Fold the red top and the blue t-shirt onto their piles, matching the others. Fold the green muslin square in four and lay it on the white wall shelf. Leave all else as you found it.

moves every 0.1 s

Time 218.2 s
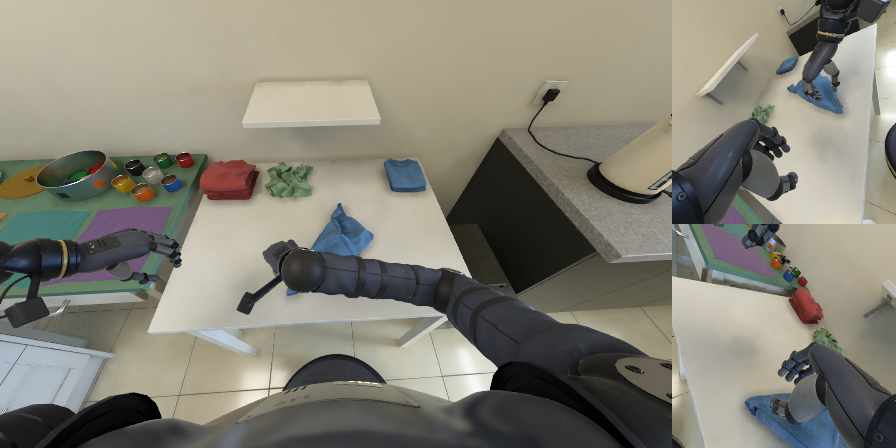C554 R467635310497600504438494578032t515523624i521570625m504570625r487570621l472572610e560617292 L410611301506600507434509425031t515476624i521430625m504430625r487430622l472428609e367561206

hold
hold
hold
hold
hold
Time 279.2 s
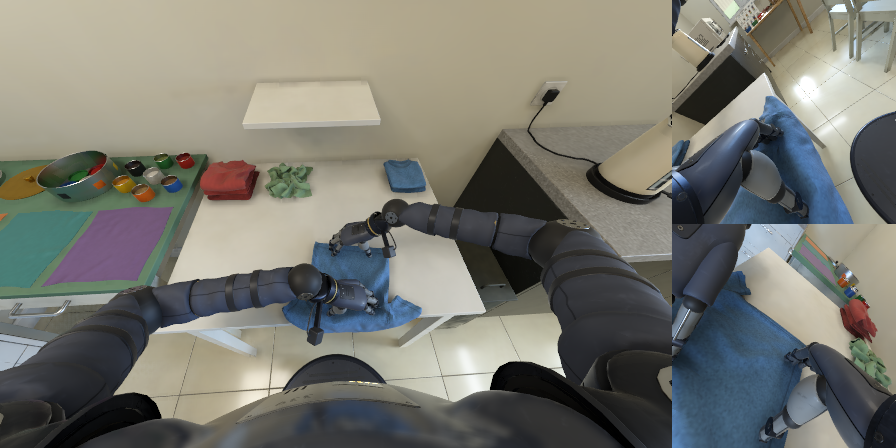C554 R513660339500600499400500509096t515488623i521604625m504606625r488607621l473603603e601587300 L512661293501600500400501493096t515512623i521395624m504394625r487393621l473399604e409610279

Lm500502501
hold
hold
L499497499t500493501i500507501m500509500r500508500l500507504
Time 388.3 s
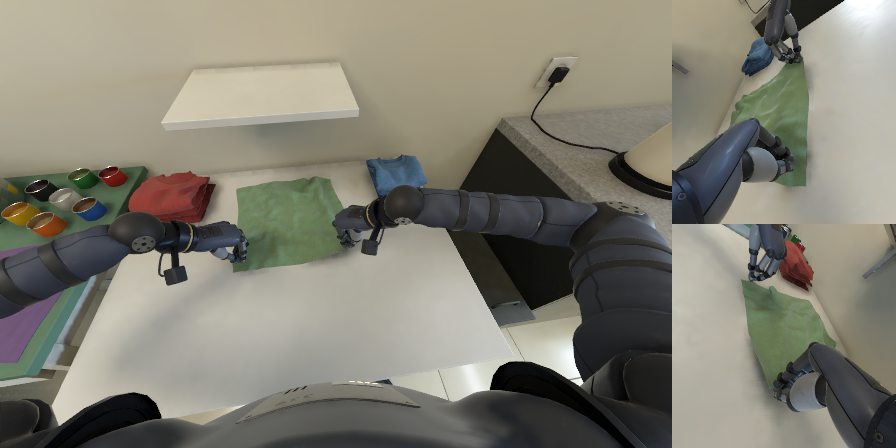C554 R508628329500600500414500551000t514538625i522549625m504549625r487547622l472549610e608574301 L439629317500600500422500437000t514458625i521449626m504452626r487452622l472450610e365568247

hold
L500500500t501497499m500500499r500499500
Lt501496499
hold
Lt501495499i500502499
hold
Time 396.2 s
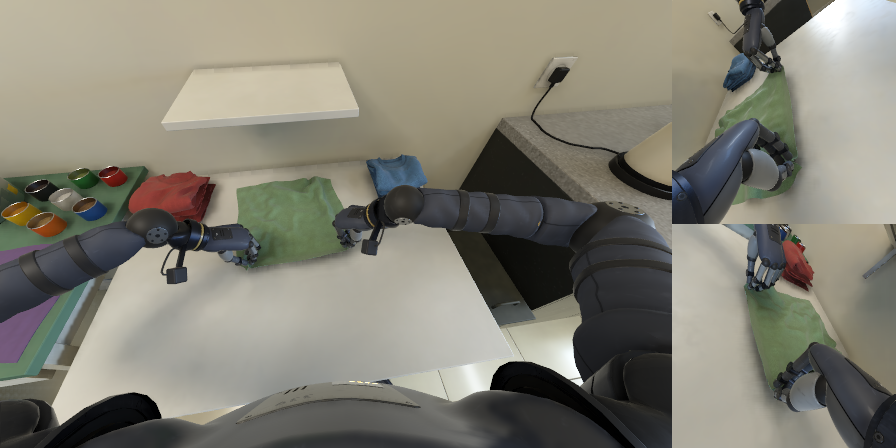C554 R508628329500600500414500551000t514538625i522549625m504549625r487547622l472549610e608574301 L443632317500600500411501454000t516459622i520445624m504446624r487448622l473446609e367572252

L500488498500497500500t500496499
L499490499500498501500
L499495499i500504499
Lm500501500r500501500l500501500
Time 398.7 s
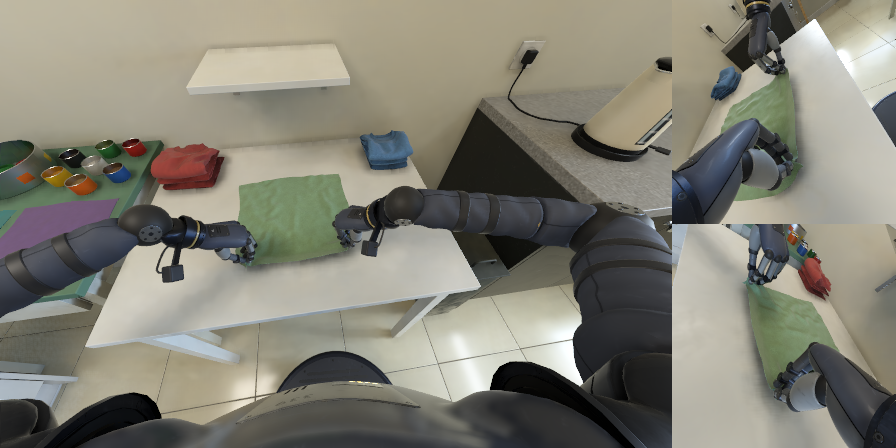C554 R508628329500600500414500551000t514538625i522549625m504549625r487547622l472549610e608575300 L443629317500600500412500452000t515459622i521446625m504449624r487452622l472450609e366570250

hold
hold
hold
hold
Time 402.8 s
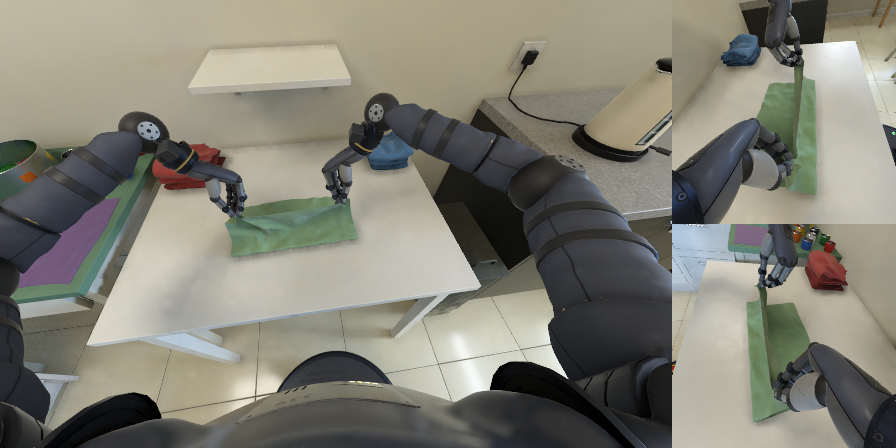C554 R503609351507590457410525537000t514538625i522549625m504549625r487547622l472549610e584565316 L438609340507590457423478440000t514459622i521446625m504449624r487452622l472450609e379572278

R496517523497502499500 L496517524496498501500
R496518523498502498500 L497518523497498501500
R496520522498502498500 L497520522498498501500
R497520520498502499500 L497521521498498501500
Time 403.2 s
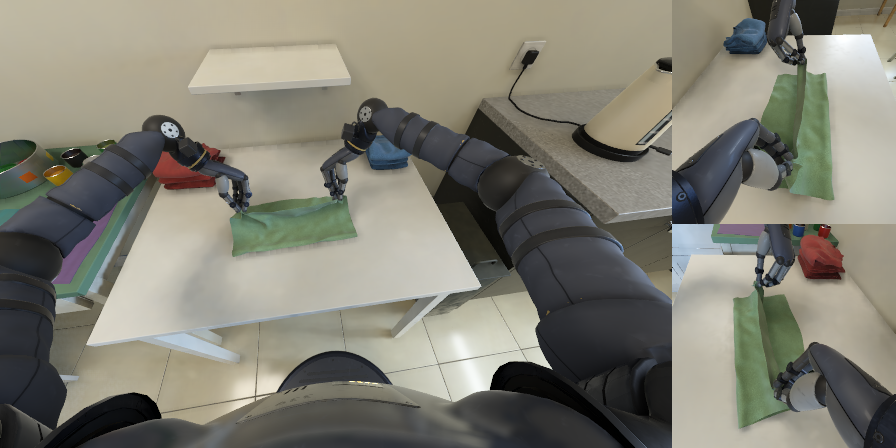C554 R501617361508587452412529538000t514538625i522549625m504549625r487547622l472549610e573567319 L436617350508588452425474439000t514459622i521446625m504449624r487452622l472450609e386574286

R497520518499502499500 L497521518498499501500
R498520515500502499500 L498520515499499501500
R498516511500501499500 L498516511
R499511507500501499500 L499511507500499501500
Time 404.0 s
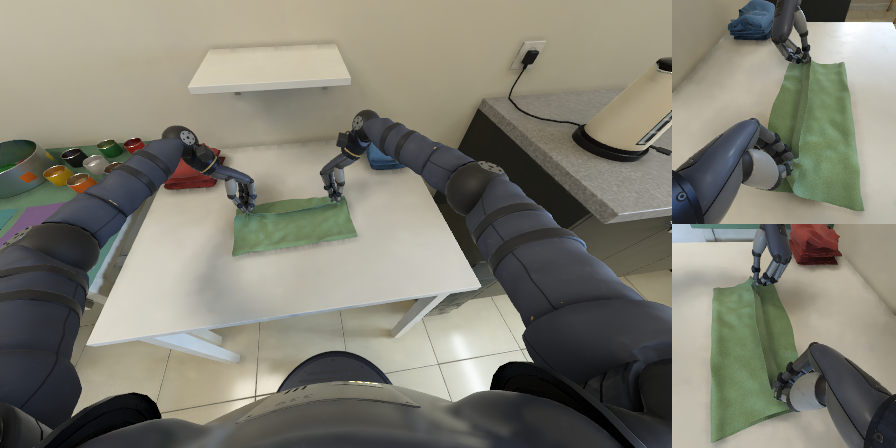C554 R500626369508587451414531540000t514538625i522549625m504549625r487547622l472549610e562571320 L435626357508587451427472438000t514459622i521446625m504449624r487452622l472450609e393577291

hold
R500502502499500500500 L500502503499500500500
R500505504 L500505506
R499506504498500500500 L499506507498500500500
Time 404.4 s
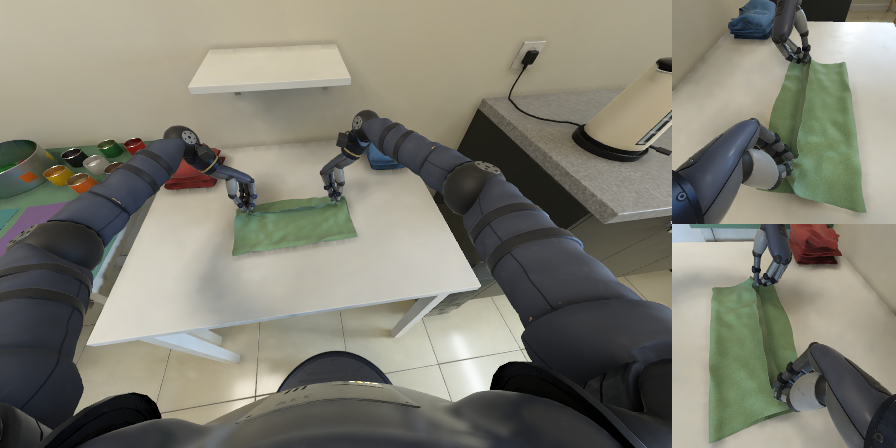C554 R500627369508586450414531540000t514538625i522549625m504549625r487547622l472549610e560571320 L435627358508586450427471438000t514459622i521446625m504449624r487452622l472450609e395577293

R500506505 L498506507
R500505504499500499500 L499505508499500500500
R500505504499500499500 L499504507499500500500
L500502504
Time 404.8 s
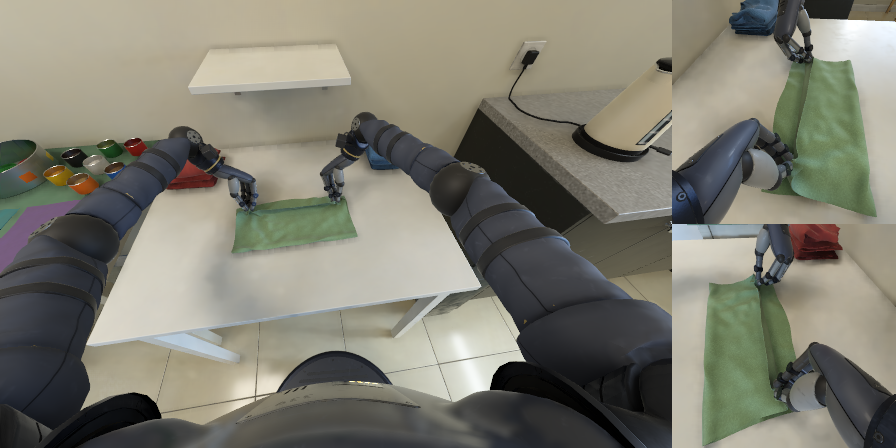C554 R500630371509585448414533539000t514538625i522549625m504549625r487547622l472549610e554571320 L434630362508585448427470439000t514459622i521446625m504449624r487452622l472450609e399577296

hold
L500500500
hold
hold
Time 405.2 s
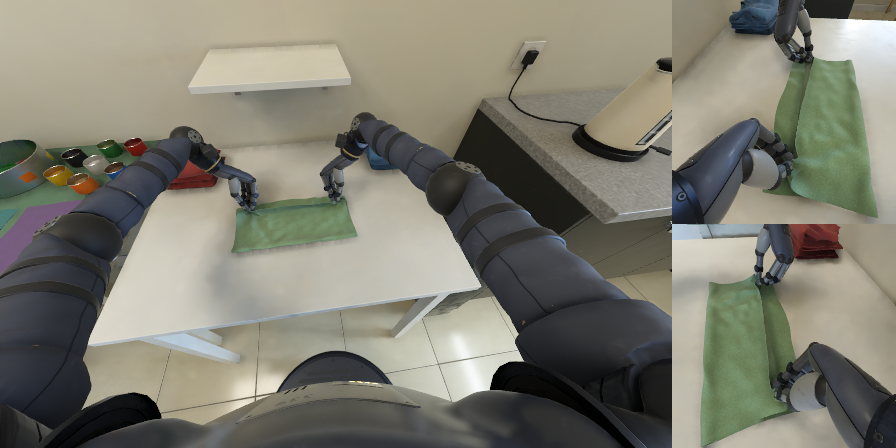C554 R500630371509585448414533539000t514538625i522549625m504549625r487547622l472549610e553571320 L434630362508585448427470439000t514459622i521446625m504449624r487452622l472450609e400577297

hold
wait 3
Rt502508497i499498499m500501499r500503500l499503500 Lt501498499i500502499m500497500r500497500l499497500
Rt501497499i500509501m500511500r500511501l498513501 Lt501508501i500493500m500489501r500489501l499488501
Rt501487499i500519500m500520500r500521501l498520501 Lt501517502i500485500m500481501r500476502l499481501
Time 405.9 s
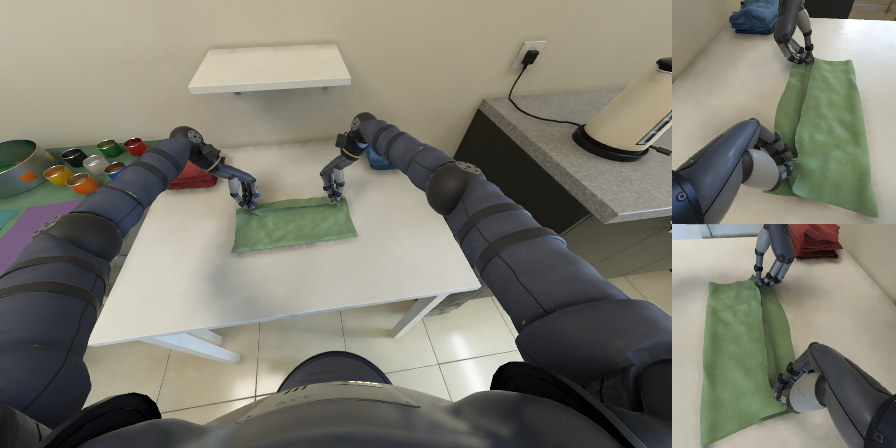C554 R500630371509585448414533539001t514537624i521551626m504555625r487553622l471556610e553571320 L434630362508585448427470439004t515462623i521443625m504443625r487445623l471443610e400577296

Rt501484500i500521501m500516500r500517500l500520500 Lt500518502i500484501r500483500l501484500
Ri500517498m500513500r501510499l502512499 Lt500513501m500489500r501490499l501491499
Rt500494500r500508499l502507499 Lr501496498l501493499
Lm500498500
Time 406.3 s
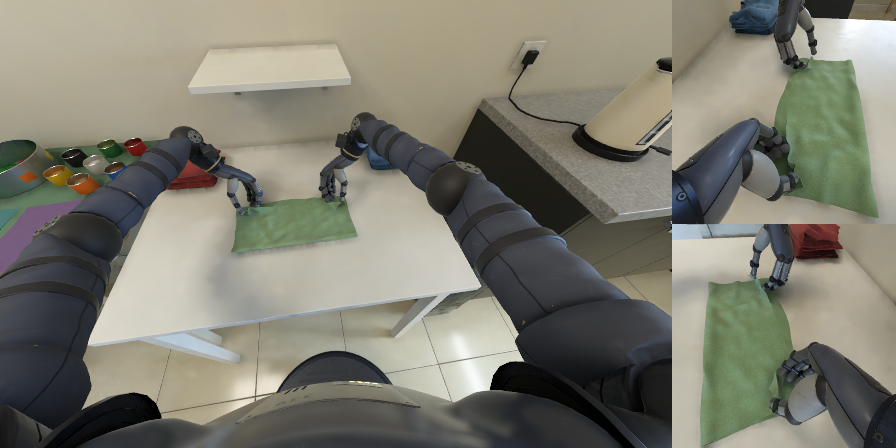C554 R500630371509585448414533539034t515522624i521571625m504571625r488569622l472573610e553571320 L434630362508585448427470439033t515477624i521429626m504429625r488430622l472428609e400577296

Ri500501500
Rr500501500
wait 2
R500499501 L500499501
hold
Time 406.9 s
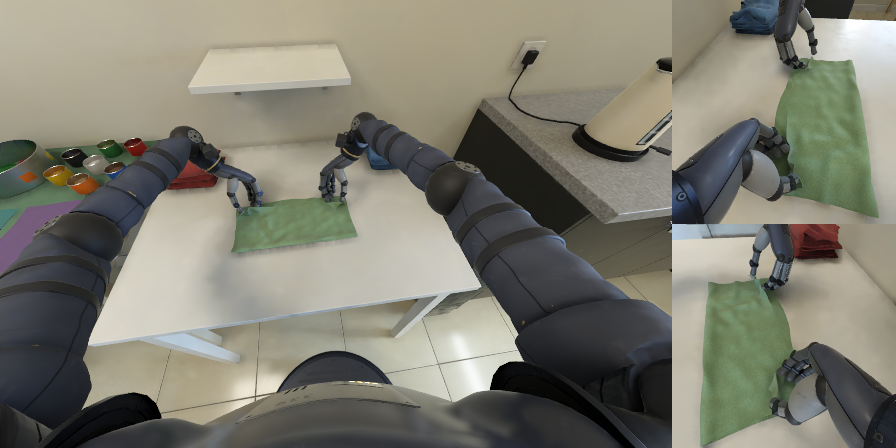C554 R500630372509585448414533539035t515522624i521572625m504572625r487572622l472574610e553571320 L434630362508585448427470439034t515478624i521429626m504429625r488428622l472426609e400577297

R500498501 L500498501
R500498502 L499498502
R500497502 L499498502
R499497502501500501500 L499497502501500500500
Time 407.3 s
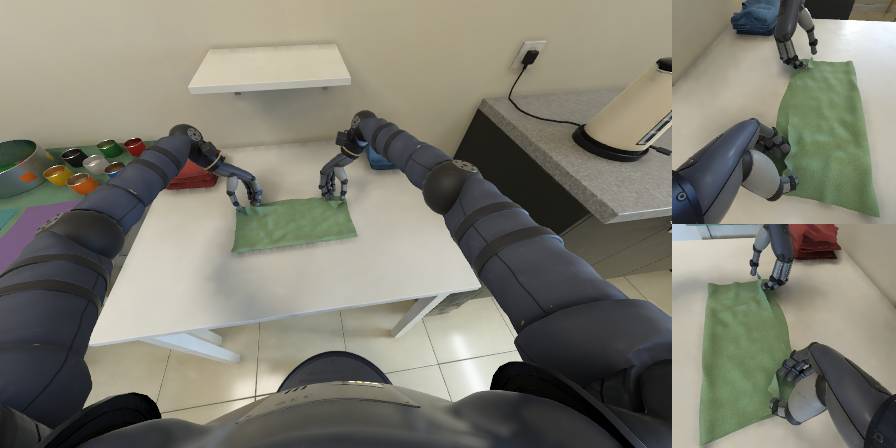C554 R500629372509585448414533539035t515522624i521572625m504572625r487572622l472574610e551570320 L434629363508585448427470439034t515478624i521429626m504429625r488428622l472426609e401577297

R499496502503500501500 L499496502503500500500
R500494504506500501500 L499493502506500501500e490495496
R501490505508500501500 L499490502508500501500
R500487505509500501500 L499488503509500501500
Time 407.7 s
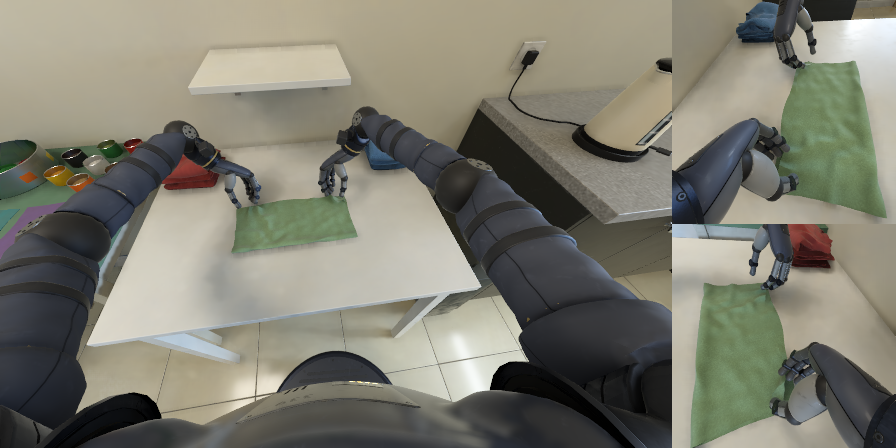C554 R500626375507590456413527542035t515522624i521572625m504572625r487572622l472574610e557570320 L433626365507590456427475436034t515478624i521429626m504429625r488428622l472426609e397575295

R500487503509500502500 L500487502509500501500
R501488501510499502500e527494499 L500487500510500502500
R501488499512499502500 L500488498512500502500
R501488496513498503500 L500489496513500502500
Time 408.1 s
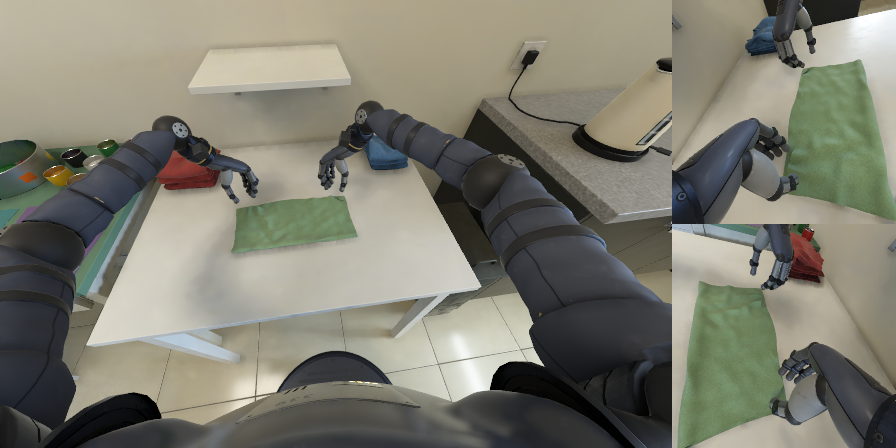C554 R500621376505596472412518544035t515522624i521572625m504572625r487572622l472574610e568567320 L433621365504596472428483433034t515478624i521429626m504429625r488428622l472426609e390574290

R501488495513498503500 L501489494513500502500
R502489494512498503500 L502488493513500502500
R502489492512498503500 L502488492513500502500
R501493493509498502500 L501492493509500501500
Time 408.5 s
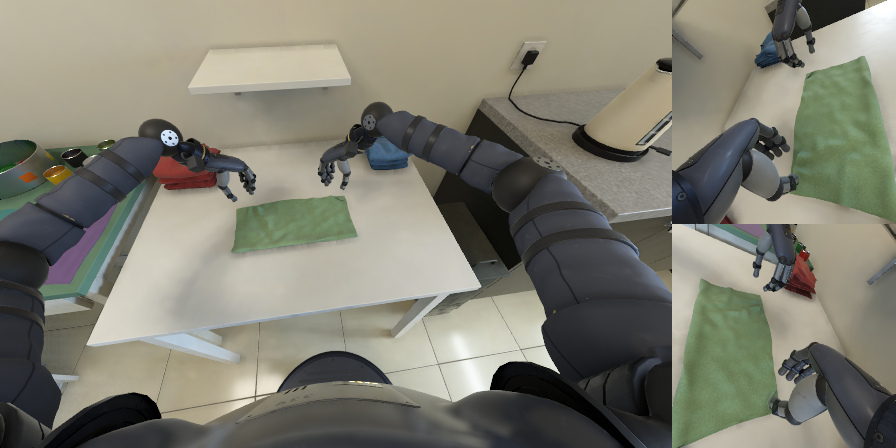C554 R500616373502599490410506544035t515522624i521572625m504572625r487572622l472574610e580566317 L434616363501600490428494431034t515478624i521429626m504429625r488428622l472426609e383574282

R500497497
R500500500
hold
hold
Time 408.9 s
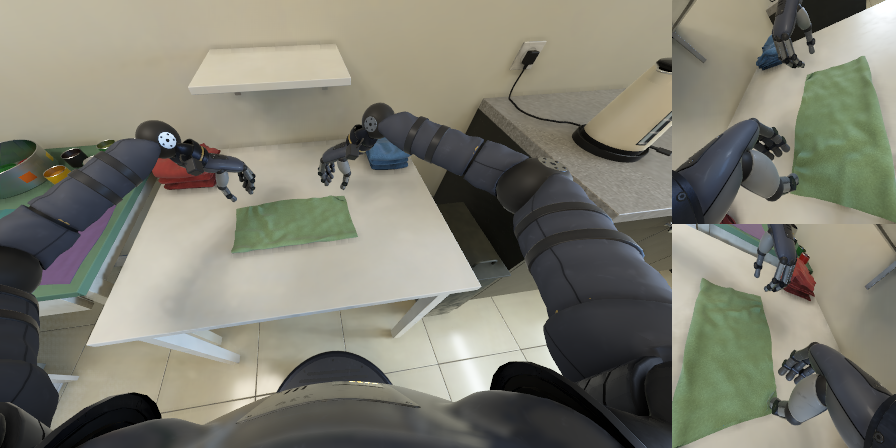C554 R500616373502600491410505543035t515522624i521572625m504572625r487572622l472574610e582566317 L434616362501600491428495430034t515478624i521429626m504429625r488428622l472426609e381574280

hold
L500499499
R501499499 L500499499
hold
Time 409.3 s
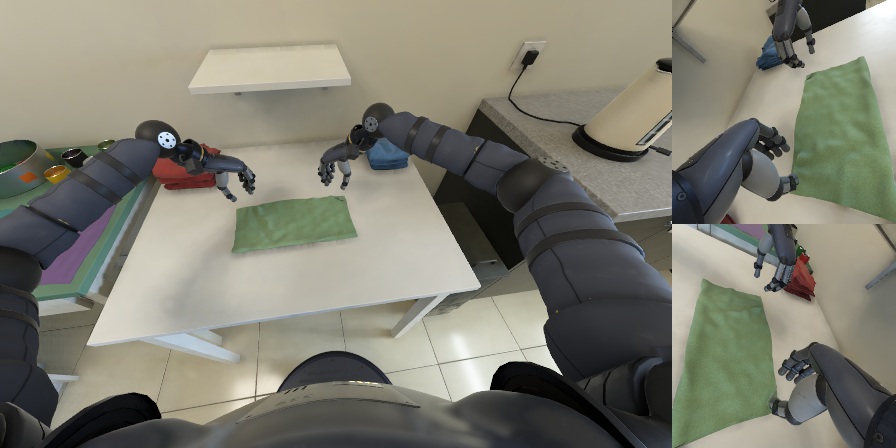C554 R501616373502600491410505543035t515522624i521572625m504572625r487572622l472574610e582566317 L434616362502600491428495430034t515478624i521429626m504429625r488428622l472426609e381574280

hold
R500500500
hold
R499500498 L502500500500501500500
R498501491501498500500 L506501501500502500500
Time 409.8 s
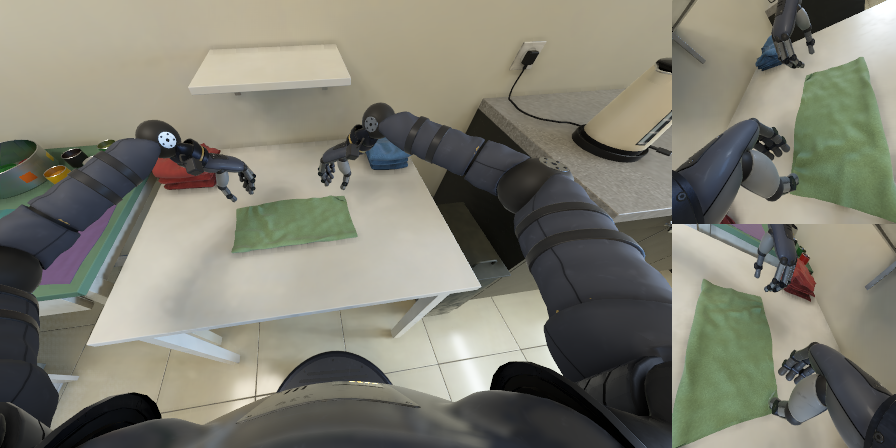C554 R500616372502600492410505543035t515522624i521572625m504572625r487572622l472574610e582566317 L434616362501600491428495431034t515478624i521429626m504429625r488428622l472426609e381574280

R497501483501497501500 L511502502501503500500
R494502473502495501500e512499496 L518504504501505500500
R491503466503493501500 L524505505501507500500
R488505464503492501500 L525506505502508499500
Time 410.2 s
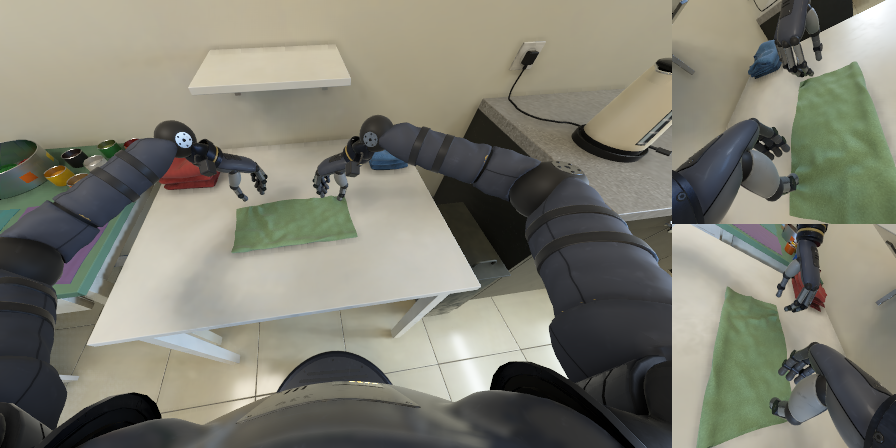C554 R497617360501600496407502535035t515522624i521572625m504572625r487572622l472574610e587567315 L442618364501600493422496437034t515478624i521429626m504429625r488428622l472426609e385575284

R487507465502492501500 L525507505502508499500
R484507467502492501500 L524509505501508500500
R482508471503491501500 L522510505501508500500e514503512
R480509475502491500500 L521510505502508499500
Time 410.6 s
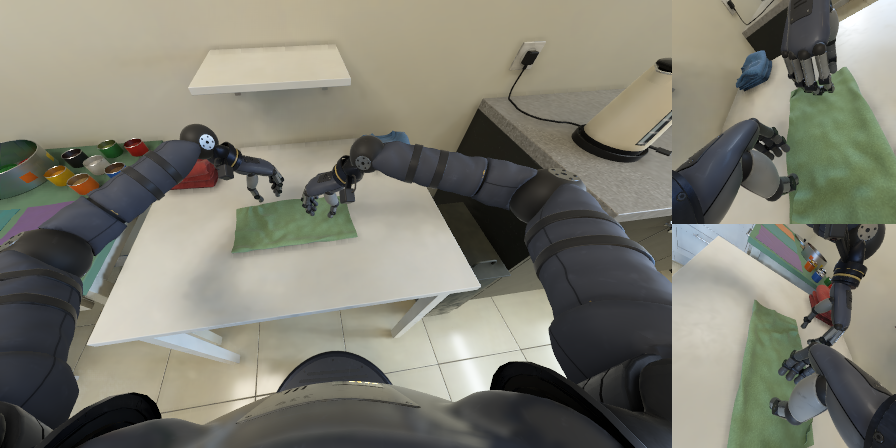C554 R490621347500600500403500523035t515522624i521572625m504572625r487572622l472574610e588569314 L452622367501600494415498447034t515478624i521429626m504429625r488428622l472426609e391578289

R478511477501490500500 L519510504502508499500
R473512479500489501500 L517511503502508500500
R472513482500489501500e477507506 L515511503502508500500
R475514486500490500500 L513512502502508499500
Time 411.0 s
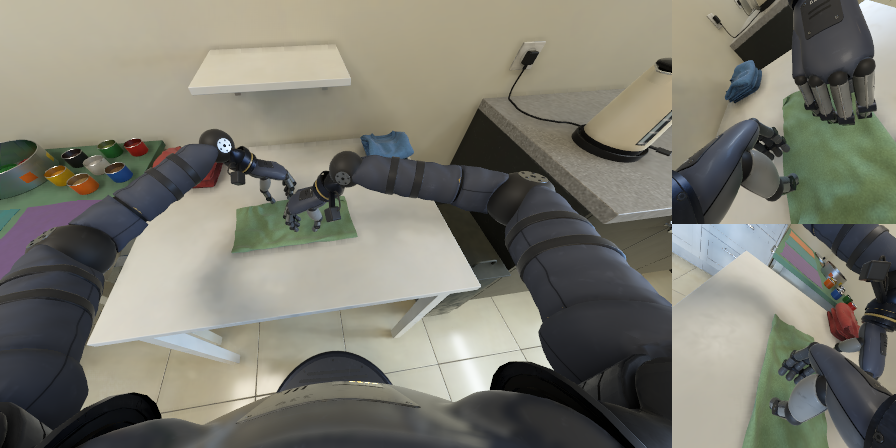C554 R479626339500600500400500508035t515522624i521572625m504572625r487572622l472574610e580573316 L459626368501600497409500458034t515478624i521429626m504429625r488428622l472426609e397580293

R481515490500491500500 L512512501501507499500
R487515495 L511512502
R492515498 L509514502
R494514499 L508515501
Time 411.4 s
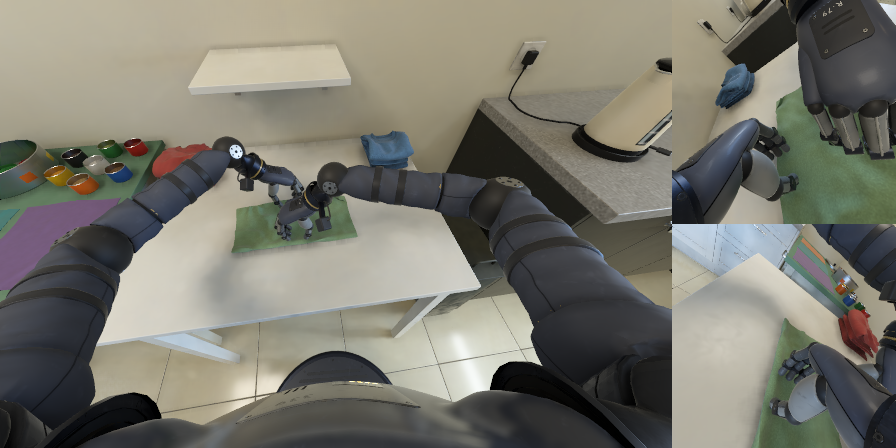C554 R474632337500600500400500502035t515522624i521572625m504572625r487572622l472574610e574576317 L464631369502600498407501462034t515478624i521429626m504429625r488428622l472426609e401583295

R496513499 L505514500
R498510499 L504510500
R499507500 L502506500
R500503500 L501503500
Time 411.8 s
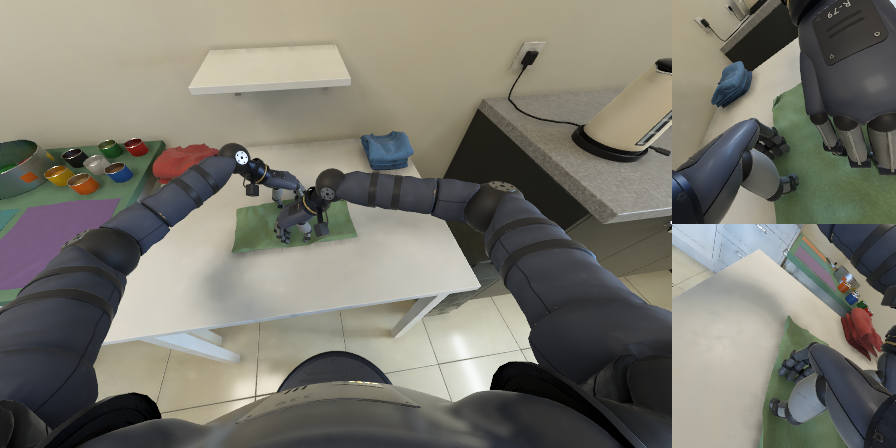C554 R472636337500600500400500502035t515522624i521572625m504572625r487572622l472574610e572579317 L465636369502600498408501462034t515478624i521430626m504429625r488428622l472426609e403585295

Li500498500
hold
Li501498500
Rt501501500
Lt500499500i501498500m500499501
Rt500505500i500496500m500495500r500495500l500496500 L499503500t500495500i500505500m500504500r500505500l500505500
R499503500 L498503500
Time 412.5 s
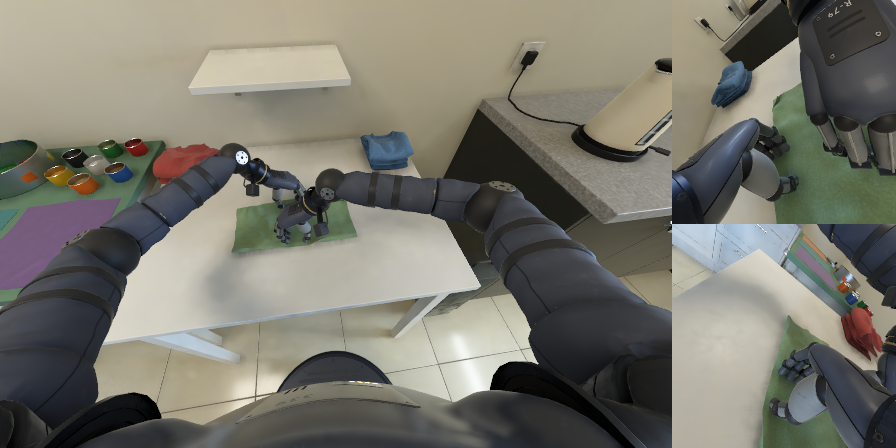C554 R472635337500600500400500502034t515522624i521571625m504571625r487571622l472573610e572579317 L465636369502600498407501462034t515478624i521429625m504429625r488429622l472427609e403585295

R498503500i500496500r500495500l500496500 L497503500t500495500m500505500l500505500
Rt500505500i500496500m500495500r500495500l500495500 L497503499t500495500i500505500m500504500r500505500l500505500
R498503500t501505500i500496500l500495500 L497503499m500504500
R498503500i500496500m500496500 L497503499t500495500i500504500
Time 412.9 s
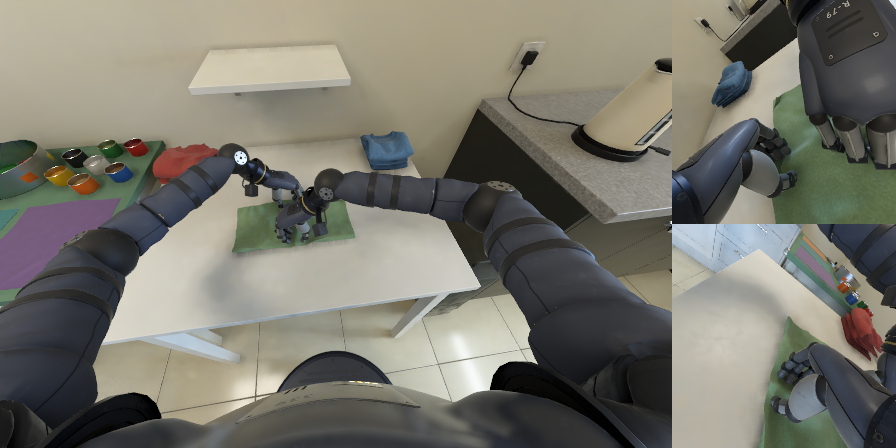C554 R472635337500600500400500502024t514526624i521566625m504565625r487564622l472567610e571579317 L465635369502600498408501462023t515473624i521435626m504435625r488436622l472434609e402585295

R498504500t501501500i499500500m501500500r500497500l500497500 L497504499500500499500t500497499i500502499m500501500r500505500l500505500
R498504501t501506499i500498500m500499500r500495500l500495500 L497504500t501492498i500504499m500502500r500505500l500505500
R498504501t501510497i500496499m500498499 Lt501489497i500506498m500503499
Rt501512497i500494499m500497499 L498503500
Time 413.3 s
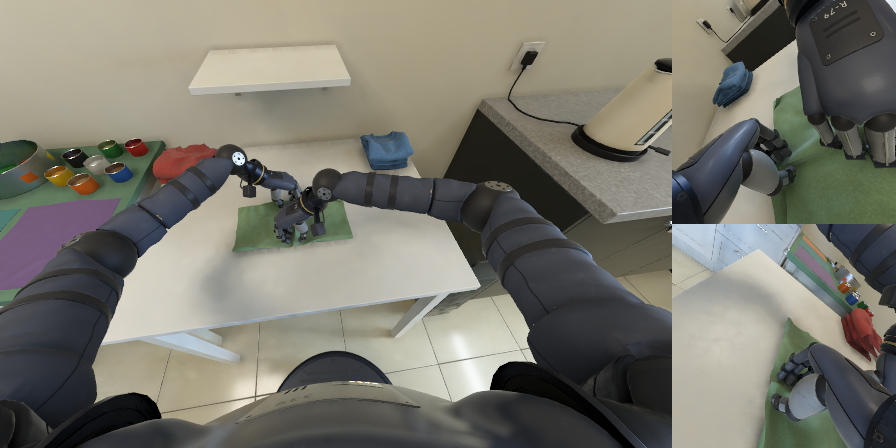C553 R471636337500600500400500502018t515530624i521563625m504563625r487560622l472562610e570579317 L464636369503600499408502462012t516466623i521440625m504438624r488441622l472439609e402586294

R500503500t501509498m500497499 Ll501501500
Rr500499500l500499500 Lr499501500
Rt500504499i500497499m500498500r500499500 Lt500498500l500501500
Rm500498500r500498500l500498500 Lt500499500r500501500l500501500
Rt500501500i500498500 Lt500501500i500501500m500500501r500501500l500501500
Rt501499501i500499500 Lt499502501i500500501l500501500
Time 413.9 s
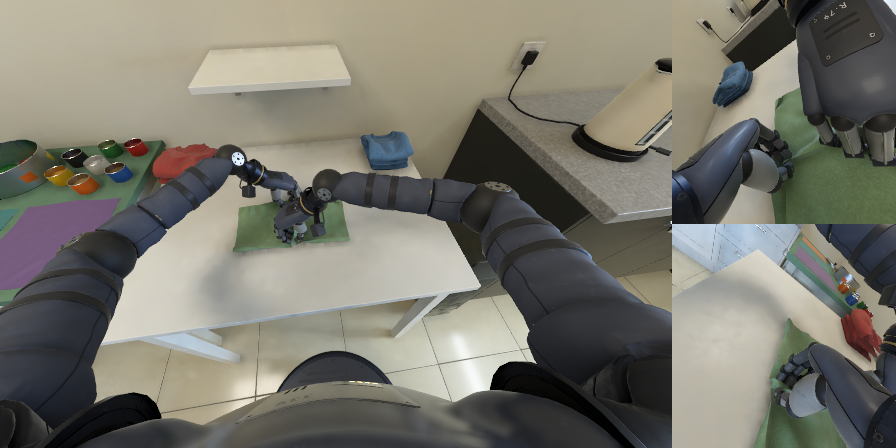C554 R471636337499600500400499502008t515537622i521560625m504560625r487557622l472559610e571579317 L464636369503600499408502462006t516462622i521442624m504439624r487443622l473441609e402586294

Rt501500500 Lr500501500
Rt501505499i500497499m500497500r500499500l500499500 Lt500497500i499502500m500501501
Lt500495498i499503499m500502500r500502500l500501500
R501502500 Lt500495498i500503499l500502500
R500502500t501506498i500496499r500499500l501499500 Lt500495498i500503499m500502500r500502500
hold
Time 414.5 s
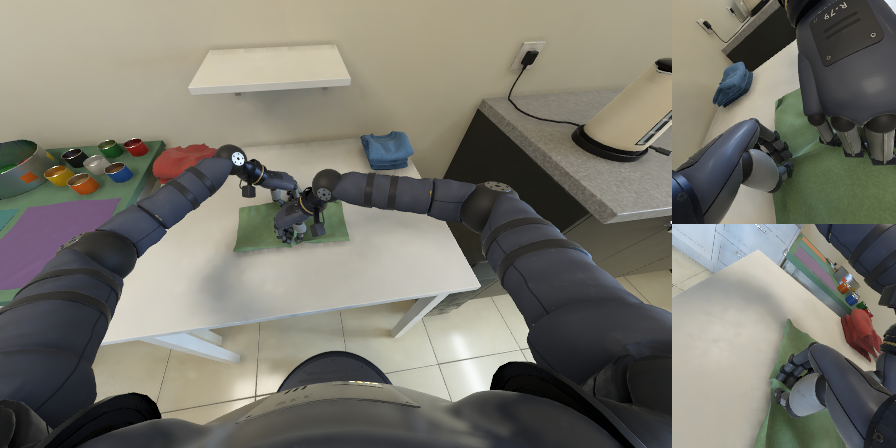C554 R470636337499600500400499502006t515537623i521559624m504559625r487556622l472558610e570579317 L464636369503600499407502462003t516460622i521443624m504442624r487445622l472443609e401586294

Rm500498499r500499500 L498502500
Rt501505499
hold
L499502500
Rr500499500l500499500 Li500503499
Rt502505499m500498500
hold
R501501500 L499501500t500497500
R500495500500499500500i500496499m500497499r500499500l500499500 L499495500500501501500
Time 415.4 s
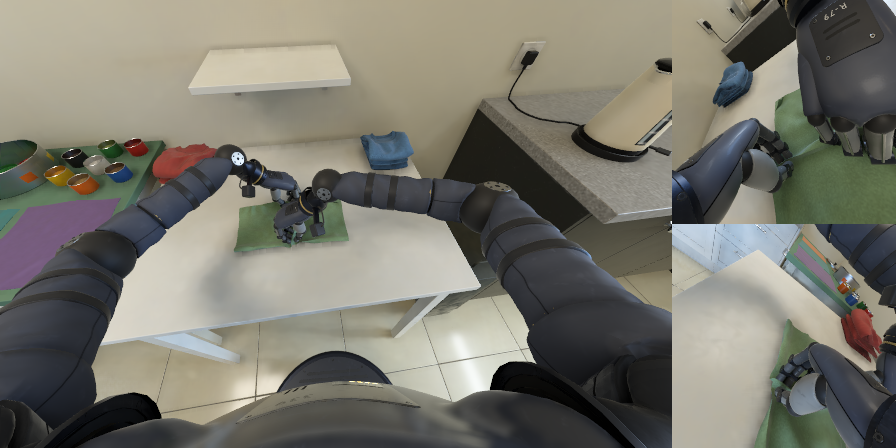C554 R470636337499600500400499502003t514539623i521558624m504558625r487555622l473556610e570579317 L464636369503600498407502462002t516459622i521444624m504442624r487446622l472443609e401586294

R500488500 L499488500501502501500l500501500
R500483500500498500500t501504499r500498500 L499483500501502501500t500497499i500503500m500502500r500501500
R500482499500498499500i500497500 L500482499501502501500
R499482499l500499500e499487504 L500482500501503501500t500497499i500504499l500501500e498488504
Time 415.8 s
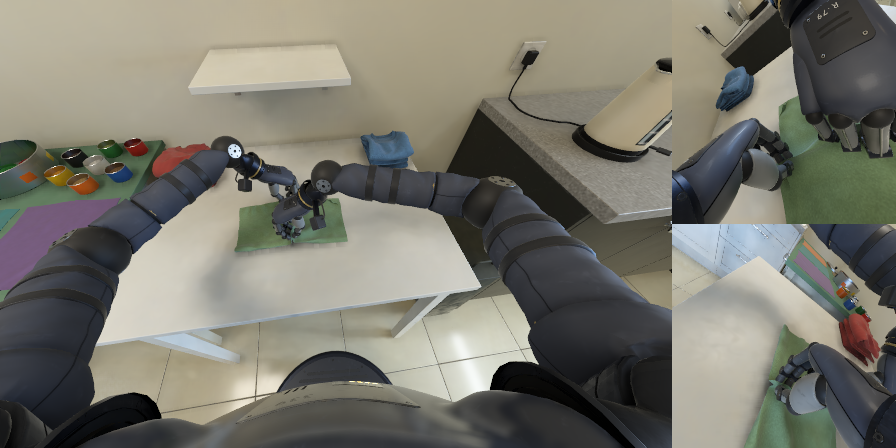C554 R470629337500600500400500499000t515541622i521556624m504556624r487554622l473555610e571576317 L463630369501600500406501465000t516459622i521444625m504443624r487446622l472444609e401583294

R499483499500499500500t501504499m501498500 L500483500t500496499i500504499r500501500l500502500
R499489500r500498500l500499500 L500489500500501501500m500501500r500501500
Rt501505499i499497499m500497500l500499500
Ri499496499 Li499505499m500502500r500501500
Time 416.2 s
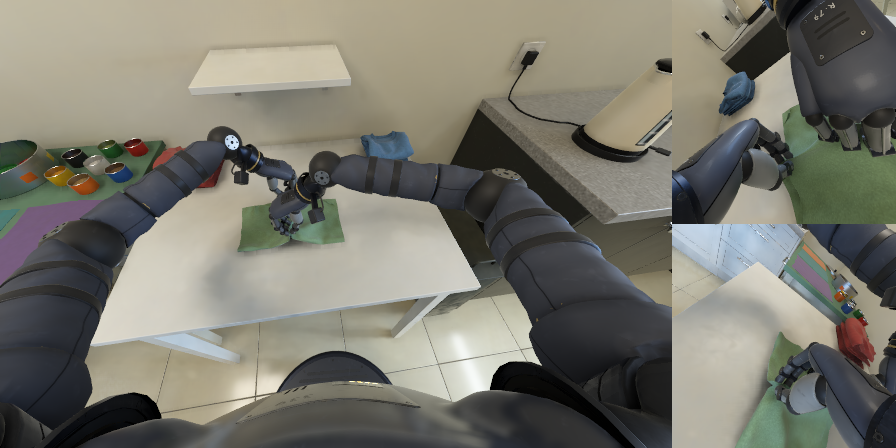C554 R470625336500600500400500498000t515541623i521555625m504555625r487552622l473554610e571573318 L463625368500600500406500467000t516459623i521445625m504444624r487447622l472446609e400580295

Rt501506498l500499500 Lt500495499r500501500
Ri500495499m500497499r500498499l500498500 Lt500495498l500501500
Rt501507498 Lt500494498i500505498m500502499r500502500
L500500501t500493498i500506498l500502500
hold
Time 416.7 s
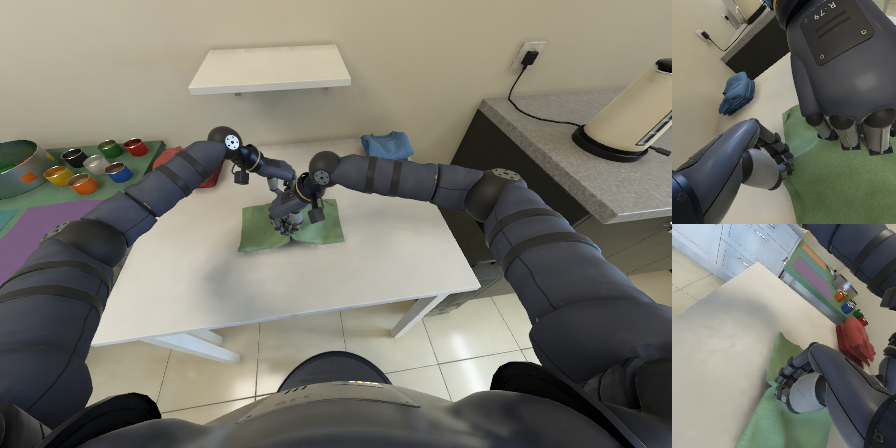C554 R470625337500600500400500498000t514541623i521555625m504554625r487551622l472552610e571573318 L463625369500600500406500467000t516459623i521445625m504446624r487449622l472447609e400580295

R500501500i500495498m501497499r500498500l500499500 Lm500501500
hold
hold
Lm500501500r500501500
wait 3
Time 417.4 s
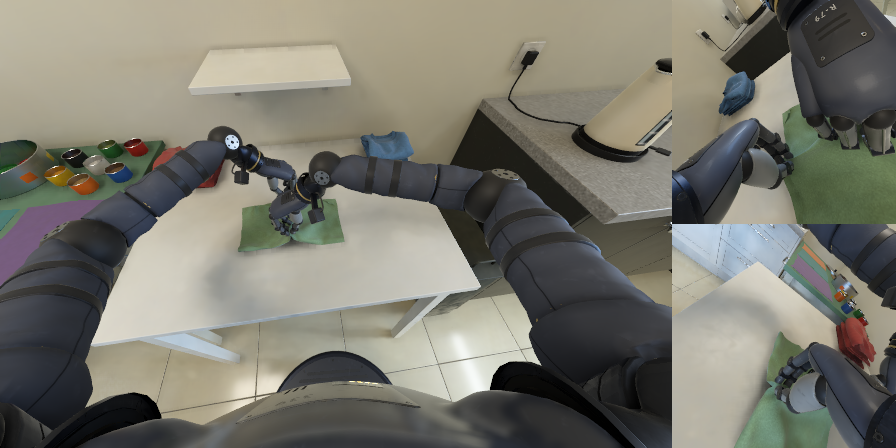C554 R470625337500600500400500498000t515541623i521555625m504554626r487550622l472551610e570573318 L463625369500600500406500467000t516459623i521445625m504446624r487451622l472448609e400580295

R501498500 L500499500
R501494500e500494500 L500495500e500495500
R500489500e499488500 L500489500e500489500
R500484499e499483500 L500483500e500483500
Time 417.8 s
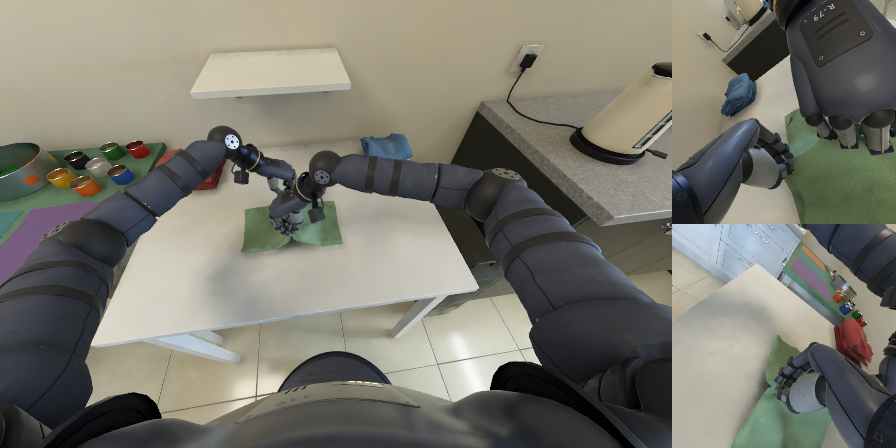C554 R470625337500600500400500498000t515541623i521555625m504554625r487550622l472551610e570574318 L463625369500600500406500467000t516459623i521445625m504446624r487451622l472448609e400581295

R500479499e499480500 L500479500e500480500
R500475499e500477501 L500475500e500477501
R500474499e500477501 L500474500e499477501
R501477499e500479500 L500477500e500479500
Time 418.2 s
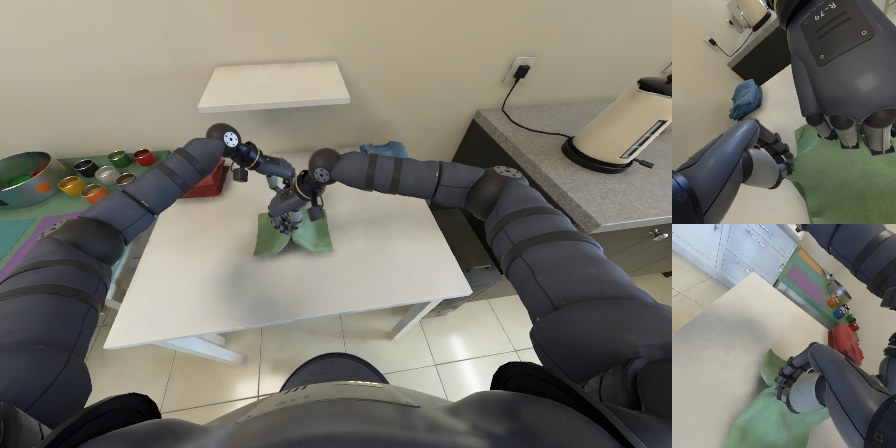C554 R470623337500600501400500498000t515541623i521555625m504554625r487550622l472551610e571572319 L463623369500600500406500467000t516459623i521445625m504446624r487451622l472448609e400579296

R500479500e500479500 L500479500e501480500
R500479500e499478500 L500478500e500478500
R500478499e499478500 L500478500e500478500
R500477499e500478500 L500478500e500478500
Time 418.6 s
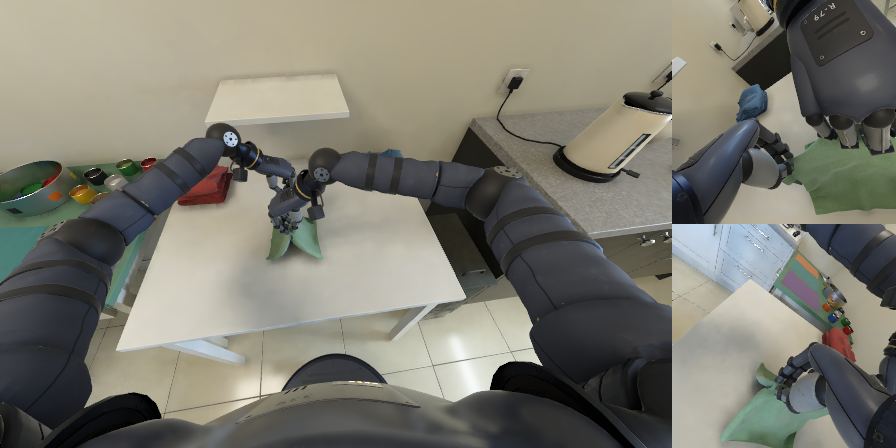C554 R470623337500600500400500498000t515541623i521555625m504554625r487550622l472551610e571573318 L463623369500600500406500467000t516459623i521445625m504446624r487451622l472448609e400580296

R501479499e500479500 L500480500e500479500
R501480500e500479500 L500479501e500479500
R500479500e499479500 L500478501e500479500
R500480500e499480500 L500479500e500479500
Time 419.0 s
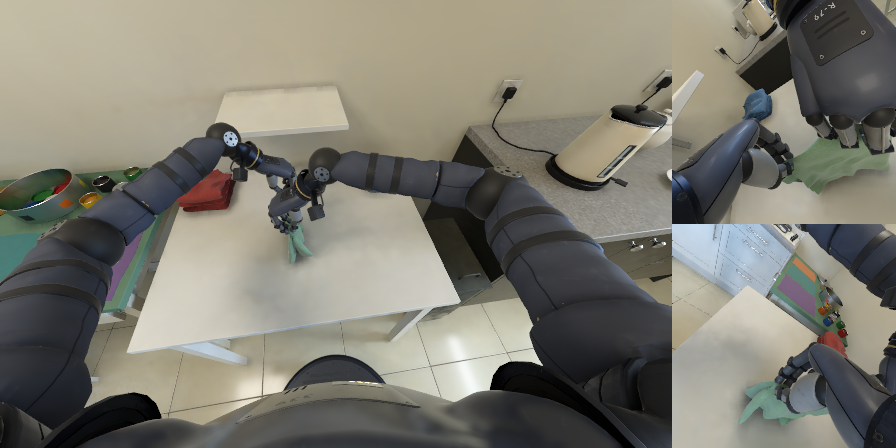C554 R470623337500600500400500498000t515541623i521555625m504554626r487550622l472551610e571573318 L463623369500600500406500467000t516459623i521445625m504446624r487451622l472448609e400580296

R500480499e499480500 L500480500e500479500
R500479499e500479500 L500479500e500479500
R500479499e500479500 L500479500e500479500
R500479499e500479500 L500479500e500479500
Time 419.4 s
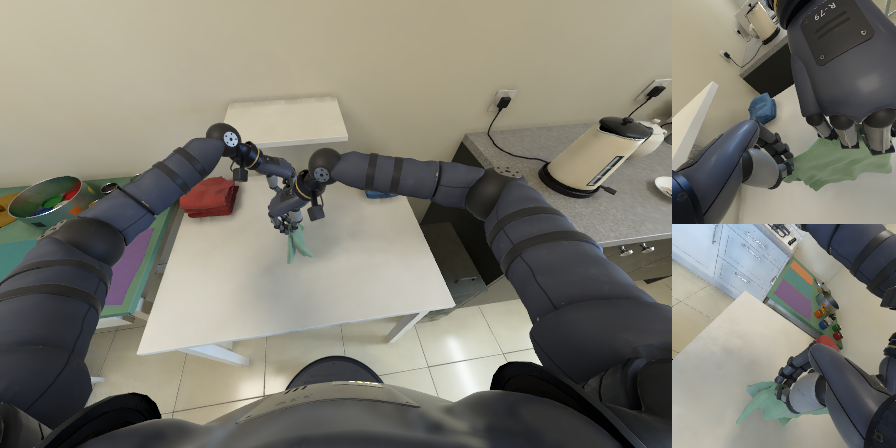C554 R470623337500600500400500498000t515541623i521555625m504554626r487550622l472551610e571573318 L463623369500600500406500467000t516459623i521445625m504446624r487451622l472448609e400580296

R501479499e500479500 L500479500e500479500
R500479500e500479500 L500478500e500479500
R500480500e499480500 L500479500e500480500
R500483499e499481500 L500483500e501481500
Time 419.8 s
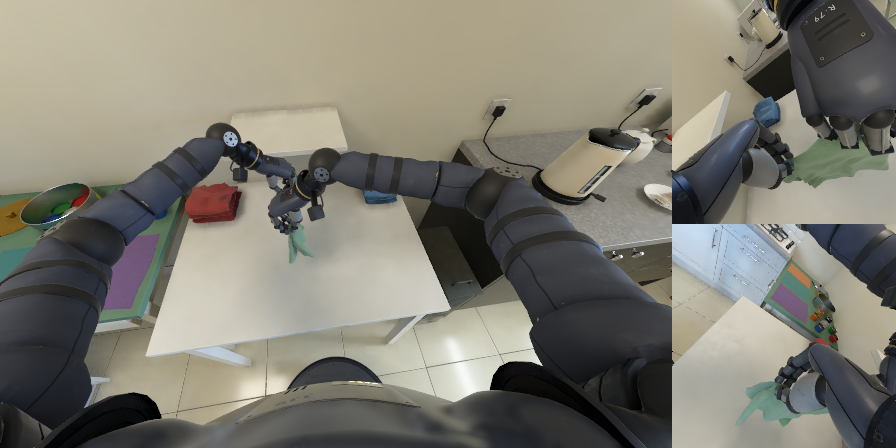C554 R470623337500600500400500498000t515541623i521555625m504554626r487550622l472551610e570573319 L463623369500600500406500467000t516459623i521445625m504446624r487451622l472448609e400580296

R501488499e499484499 L500488500e501484500
R500493500 L500494500e501491500
R500498500
hold
